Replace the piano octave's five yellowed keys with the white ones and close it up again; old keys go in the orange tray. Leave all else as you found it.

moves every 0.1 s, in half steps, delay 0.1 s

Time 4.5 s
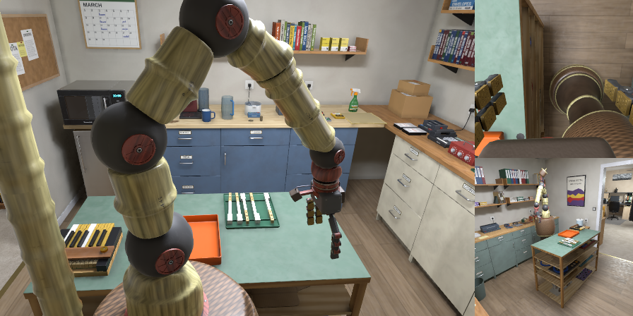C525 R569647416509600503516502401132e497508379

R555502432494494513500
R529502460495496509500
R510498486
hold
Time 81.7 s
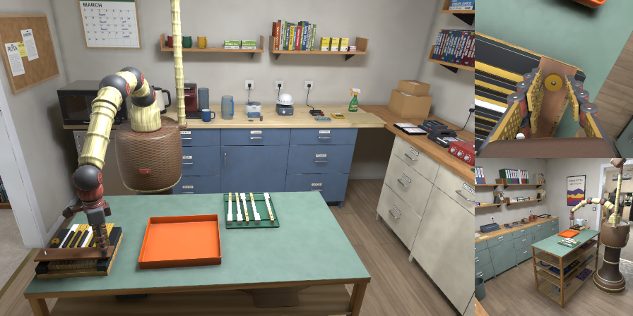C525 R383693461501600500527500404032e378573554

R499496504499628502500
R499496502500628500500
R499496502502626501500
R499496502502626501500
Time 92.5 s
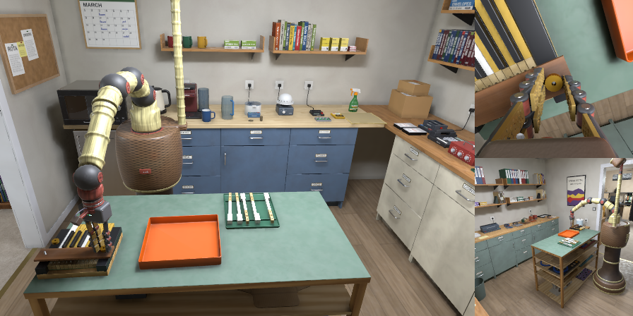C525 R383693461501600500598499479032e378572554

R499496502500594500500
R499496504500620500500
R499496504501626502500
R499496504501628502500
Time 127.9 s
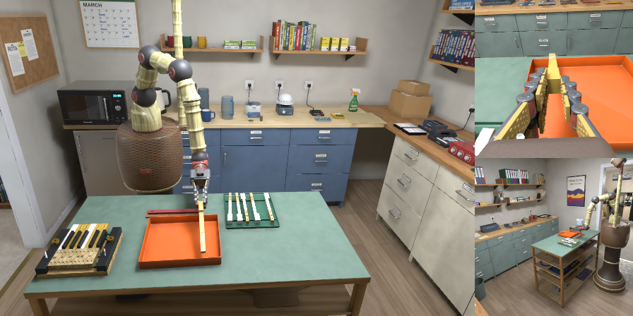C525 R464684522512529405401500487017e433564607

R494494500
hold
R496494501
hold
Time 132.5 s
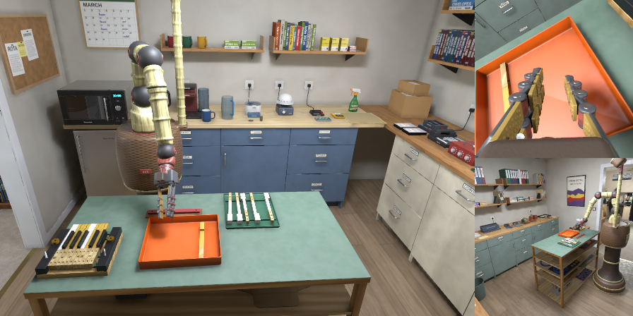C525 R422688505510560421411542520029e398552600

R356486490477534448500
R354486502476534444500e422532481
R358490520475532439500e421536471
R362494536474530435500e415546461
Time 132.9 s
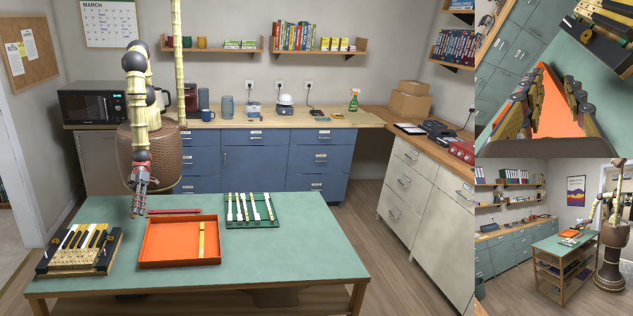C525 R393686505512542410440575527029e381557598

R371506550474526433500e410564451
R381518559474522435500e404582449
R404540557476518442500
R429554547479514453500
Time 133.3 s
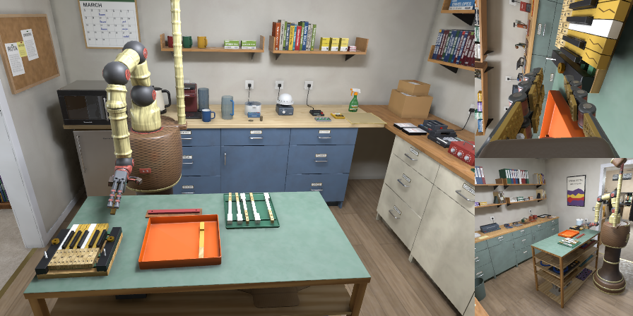C525 R370690516512521403484597519029e362572590

R460560527483508471500
R481562509487504486500
R495552497491502495500
R499538496e497554466
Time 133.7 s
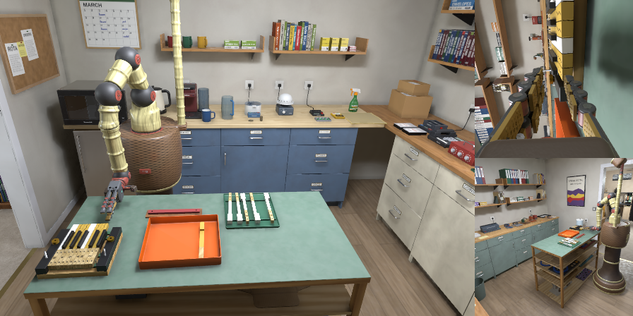C525 R364702518512510401499600510029e356592587

R501518498498502499500
hold
hold
hold
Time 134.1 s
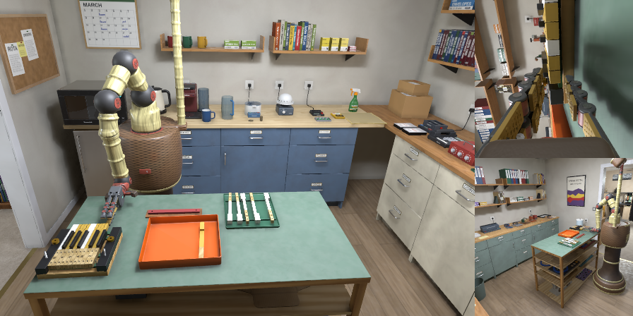C525 R364705518511509401499600509029e355595583

hold
hold
R502498499
hold
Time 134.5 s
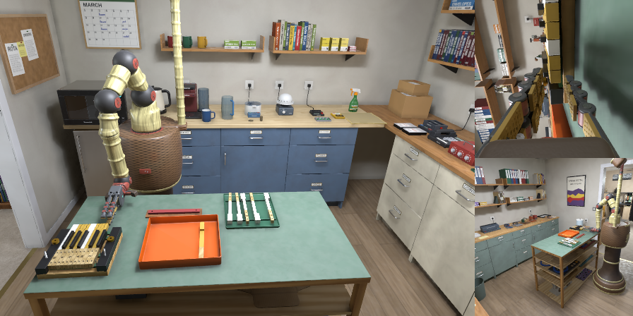C525 R364705518511509401499600509029e356595583

hold
R501496502
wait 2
R499498496
R501498488500498500500
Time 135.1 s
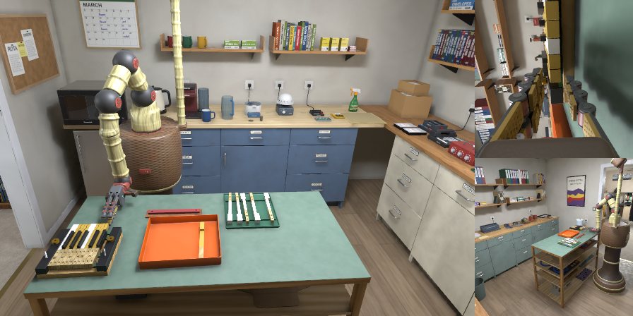C525 R364705518511509401499600509029e356595583

R501500480
R502500476
R503498474
R505496474
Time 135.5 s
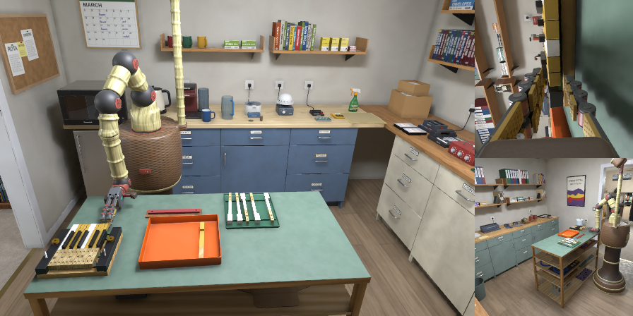C525 R365706513512509401499600509029e357596582

R503496480
R502498486500500500481
R500498494
R499498498
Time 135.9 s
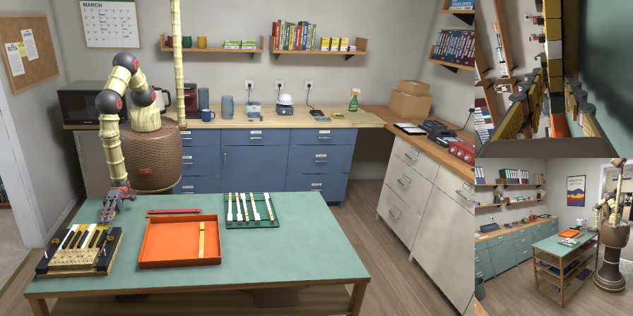C525 R365706509512509401499600509029e358596581

hold
hold
hold
hold
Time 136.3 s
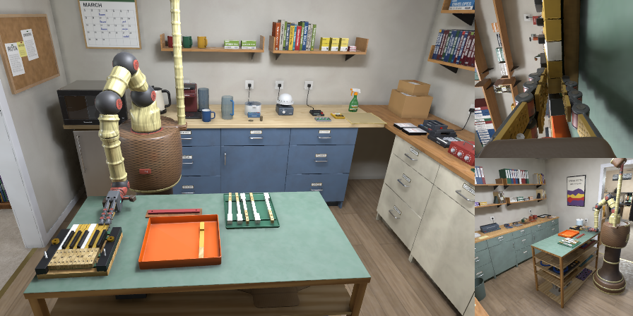C525 R365706508512509401499600509018e358596581

hold
hold
hold
R501498504
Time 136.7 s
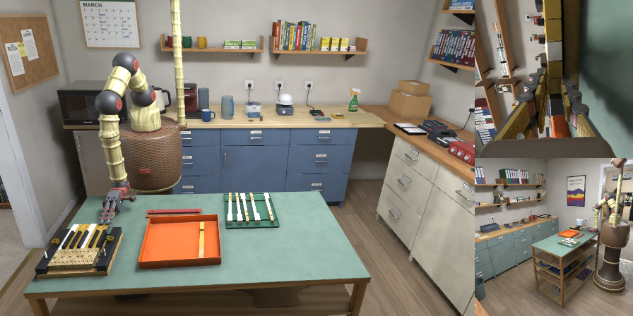C525 R365706508512508401499600508017e358596581

hold
hold
hold
R499492502498500501500
R500486500494500500500
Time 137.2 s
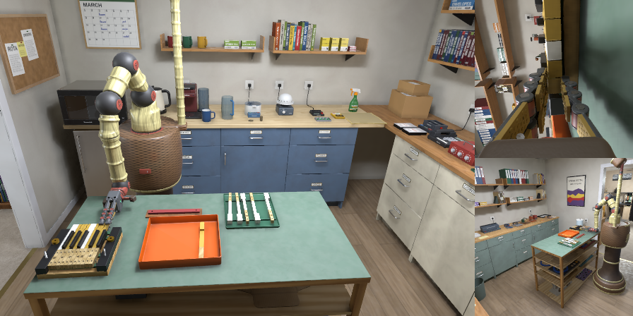C525 R365706509512508401499600508017e358597581

R499480502492500500500
R499470502490500497500
R499458502492500498500
R502450501494500500500
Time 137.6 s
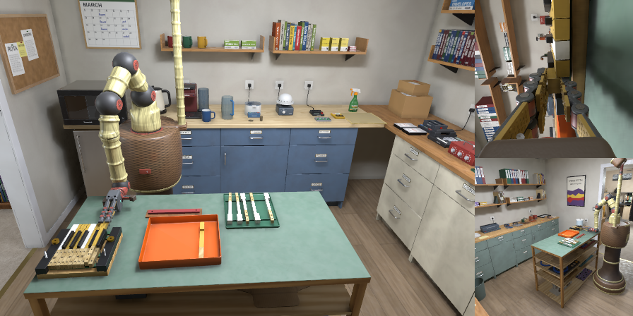C525 R365702509512502401500600502017e358595581

R513442497497500505500
R529440493498498514500
R560446483500494529500
R591458477501492544500
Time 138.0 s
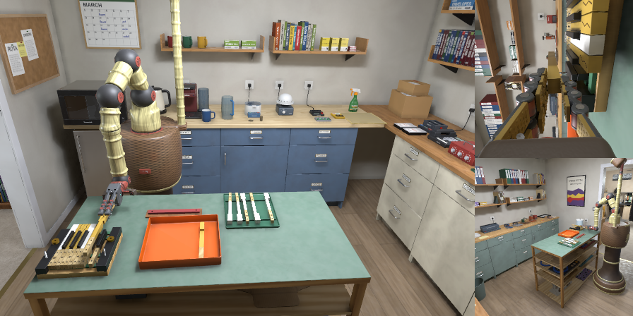C525 R369691508512502401493600501017e363584583

R621472474500490556500
R638482479499488564500
R646488487500488568500
R645488499502488571500
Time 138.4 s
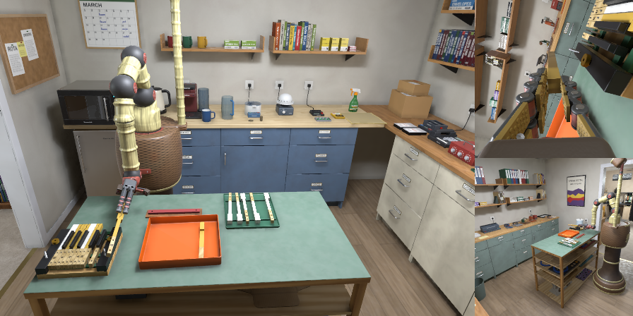C525 R394686502516508402454589500017e384576584

R644490512502488571500
R641488521502486571500
R640490535504486571500
R635488546502488571500
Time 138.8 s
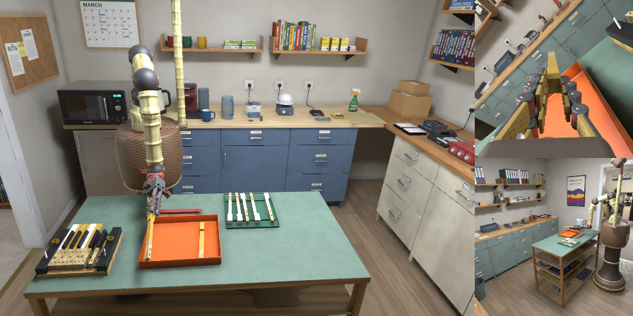C525 R424685505517519403417555496017e406569591

R625492558502488569500
R612494561501488565500
R585496554501490550500
R556500540501494535500
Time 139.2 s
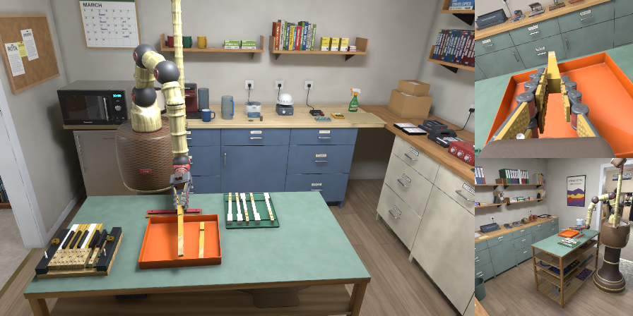C525 R450684516513527405401512490017e425564602

R525500521501496519500
hold
R498494501
hold
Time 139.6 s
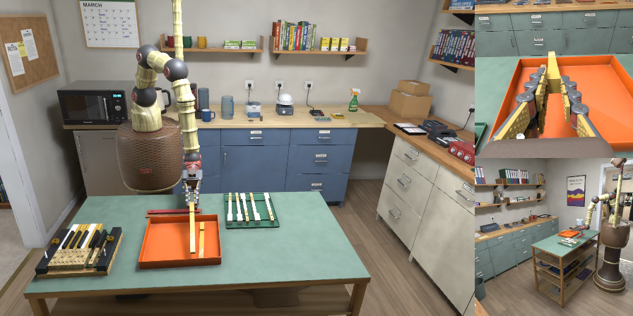C525 R455685520512530405401500488017e428563604

hold
hold
hold
R496494501
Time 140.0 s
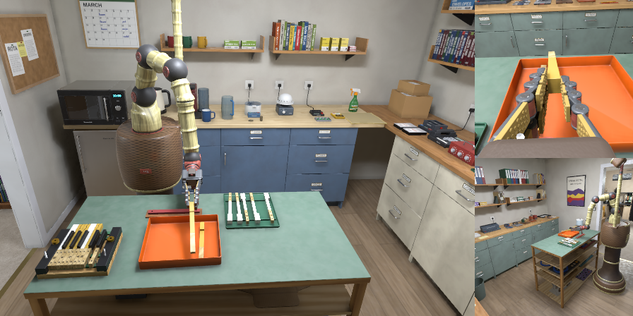C525 R455684520512530405401500488017e428563604

R496494501
hold
hold
R499514502
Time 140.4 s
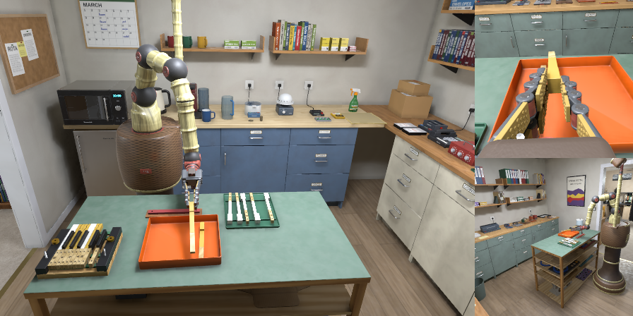C525 R455684520512530405401500488017e428563604

R500534500502500501500
R500554500510502501500
R500560500522502502500
R498558501538502504500
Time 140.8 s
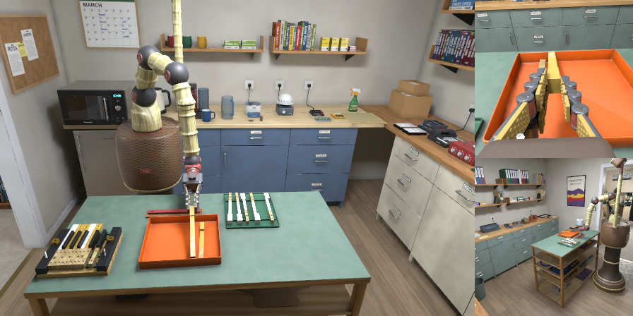C525 R456693519511534407401500489017e430568602

R495552505552500506500
R495542503562500506500
R498532501564500507500
R500524500557500505500
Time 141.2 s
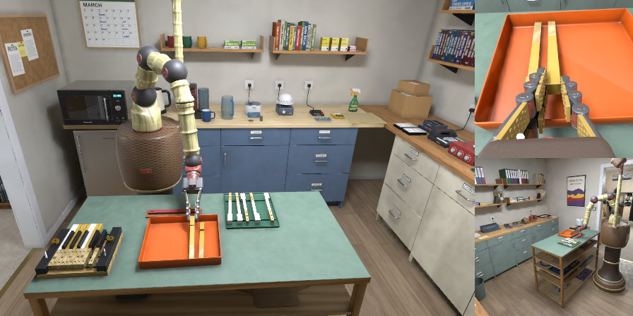C525 R455703519508564423401499489018e426559597

R502518501545500504512
R499508502526500503500
R497500503512500501500
hold
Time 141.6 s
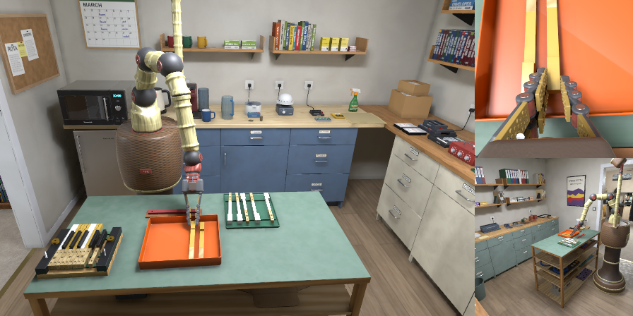C525 R456707519506581442401499489018e425555593

hold
R498496501
hold
hold
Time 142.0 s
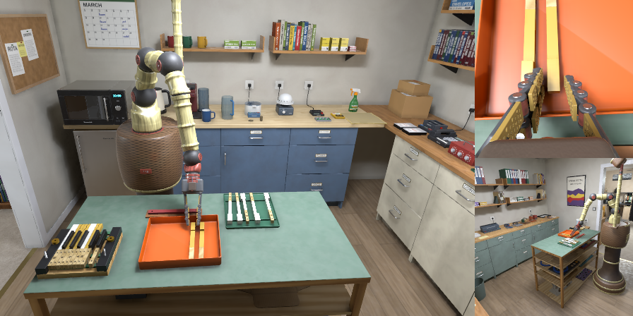C525 R455707519506582443401500489030e425555592

hold
hold
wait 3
R496496501
hold
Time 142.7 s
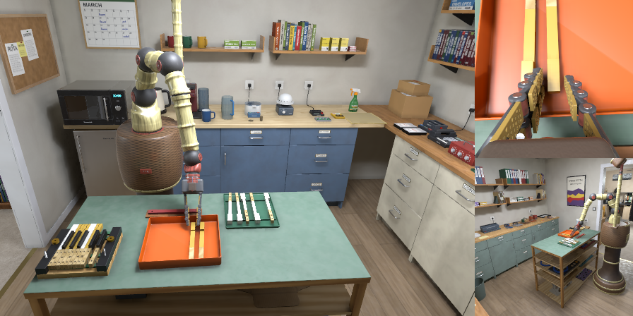C525 R455707519506582443401500489030e424555592

hold
hold
R498478508496500499500
R497456512492500498500
R489436510486502496500
